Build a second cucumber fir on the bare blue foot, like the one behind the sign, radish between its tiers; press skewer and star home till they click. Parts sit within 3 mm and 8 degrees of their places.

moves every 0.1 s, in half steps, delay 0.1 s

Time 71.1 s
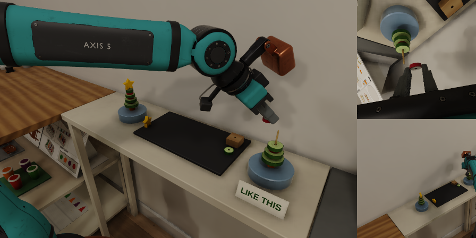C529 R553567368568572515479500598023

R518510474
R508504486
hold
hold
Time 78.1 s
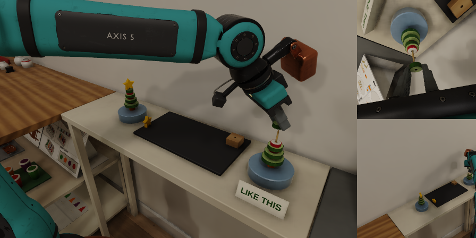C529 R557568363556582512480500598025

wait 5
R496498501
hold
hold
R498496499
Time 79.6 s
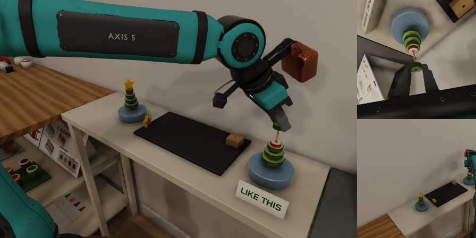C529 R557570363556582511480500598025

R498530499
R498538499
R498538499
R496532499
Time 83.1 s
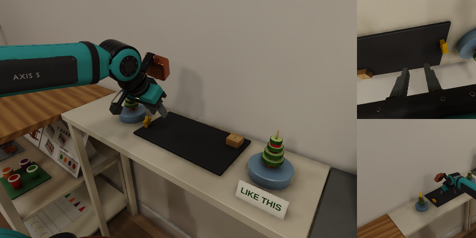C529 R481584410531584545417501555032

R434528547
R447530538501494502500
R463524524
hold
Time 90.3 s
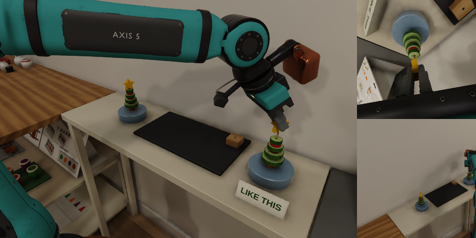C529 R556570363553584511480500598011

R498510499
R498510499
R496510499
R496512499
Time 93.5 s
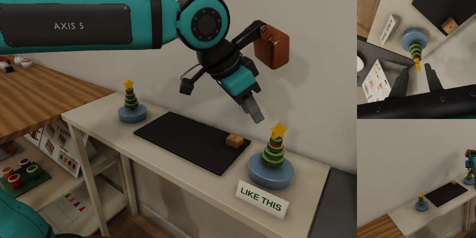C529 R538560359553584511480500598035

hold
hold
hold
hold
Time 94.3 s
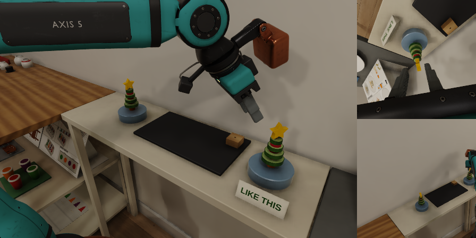C529 R538560359553584511480500598035

done
